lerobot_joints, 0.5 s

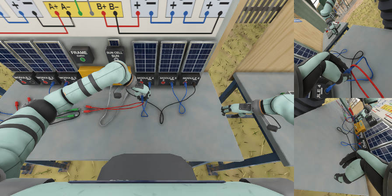R joints -7 71 -8 103 116 -63 -51, 348 -409 90, 13 -6 -99, 42 91 0, 27, tips 12 19 104, 18 59 105, 3 59 105. L joints 48 34 -50 98 97 -78 -8, 416 18 135, 2 0 -100, -4 100 0, 8, tips 13 -25 104, 18 -46 105, 4 -46 106. Torso joints 391. Base. Head 0 54. Camera 72 -2 632, 57 0 -82, 0 -100 0
{"right_j1.pos": -7.0, "right_j2.pos": 71.4, "right_j3.pos": -7.8, "right_j4.pos": 102.6, "right_j5.pos": 116.0, "right_j6.pos": -63.0, "right_j7.pos": -51.1, "right_grip.pos": 33, "right_thumb_x.pos": 12.2, "right_thumb_y.pos": 19.4, "right_thumb_z.pos": 104.3, "right_index_x.pos": 18.1, "right_index_y.pos": 58.8, "right_index_z.pos": 105.0, "right_middle_x.pos": 3.4, "right_middle_y.pos": 59.0, "right_middle_z.pos": 105.2, "left_j1.pos": 48.2, "left_j2.pos": 33.5, "left_j3.pos": -50.2, "left_j4.pos": 98.4, "left_j5.pos": 96.5, "left_j6.pos": -78.0, "left_j7.pos": -7.5, "left_grip.pos": 10, "left_thumb_x.pos": 13.1, "left_thumb_y.pos": -24.8, "left_thumb_z.pos": 104.3, "left_index_x.pos": 18.0, "left_index_y.pos": -45.8, "left_index_z.pos": 104.9, "left_middle_x.pos": 3.9, "left_middle_y.pos": -45.7, "left_middle_z.pos": 105.7, "t1.pos": 390.5, "forward.pos": 0.0, "left.pos": 0.0, "turn_left.pos": 0.0, "pan.pos": -0.1, "tilt.pos": 54.1}

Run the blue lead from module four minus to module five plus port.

{"right_j1.pos": -7.0, "right_j2.pos": 71.4, "right_j3.pos": -7.8, "right_j4.pos": 102.6, "right_j5.pos": 116.0, "right_j6.pos": -63.0, "right_j7.pos": -51.2, "right_grip.pos": 33, "right_thumb_x.pos": 12.2, "right_thumb_y.pos": 19.0, "right_thumb_z.pos": 104.2, "right_index_x.pos": 18.1, "right_index_y.pos": 58.7, "right_index_z.pos": 105.0, "right_middle_x.pos": 3.3, "right_middle_y.pos": 59.2, "right_middle_z.pos": 105.0, "left_j1.pos": 48.6, "left_j2.pos": 33.2, "left_j3.pos": -50.5, "left_j4.pos": 97.5, "left_j5.pos": 98.8, "left_j6.pos": -79.0, "left_j7.pos": -10.4, "left_grip.pos": 0, "left_thumb_x.pos": 14.2, "left_thumb_y.pos": -44.0, "left_thumb_z.pos": 98.0, "left_index_x.pos": 16.9, "left_index_y.pos": -34.5, "left_index_z.pos": 99.9, "left_middle_x.pos": 3.6, "left_middle_y.pos": -38.6, "left_middle_z.pos": 102.5, "t1.pos": 390.5, "forward.pos": 0.2, "left.pos": 0.0, "turn_left.pos": 0.0, "pan.pos": -0.1, "tilt.pos": 54.1}
